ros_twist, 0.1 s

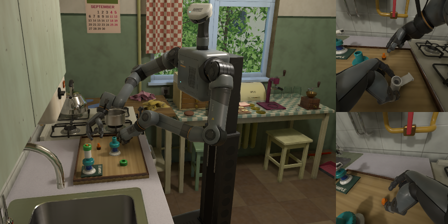R 607 -96 76, -5 63 -78, 96 -19 -21, 17, tips 17 24 124, 26 72 125, 6 44 75, -13 40 67. L 460 -76 42, -4 -61 -79, -99 -8 12, 19, tips 17 -21 124, 26 -71 125, 6 -44 75, -13 -40 67. Camera 864 1374 726, -39 -86 -33, -91 41 2

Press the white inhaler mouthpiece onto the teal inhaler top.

right_twist: {linear: {x: 0.000, y: 0.000, z: 0.000}, angular: {x: 0.00, y: 0.00, z: 0.00}}
right_gripper: {position: 0.011}
right_thumb: {thumb_x: 0.000, thumb_y: 0.097, thumb_z: -0.010}
right_index: {index_x: -0.003, index_y: -0.086, index_z: -0.009}
right_middle: {middle_x: 0.000, middle_y: 0.000, middle_z: -0.019}
right_ring: {ring_x: 0.000, ring_y: 0.000, ring_z: -0.021}
left_twist: {linear: {x: -0.004, y: -0.005, z: 0.001}, angular: {x: 0.00, y: 0.00, z: 0.00}}
left_gripper: {position: 0.013}
left_thumb: {thumb_x: 0.000, thumb_y: -0.031, thumb_z: 0.000}
left_index: {index_x: -0.003, index_y: 0.029, index_z: 0.000}
left_middle: {middle_x: 0.000, middle_y: 0.000, middle_z: 0.000}
left_ring: {ring_x: 0.000, ring_y: 0.000, ring_z: 0.000}
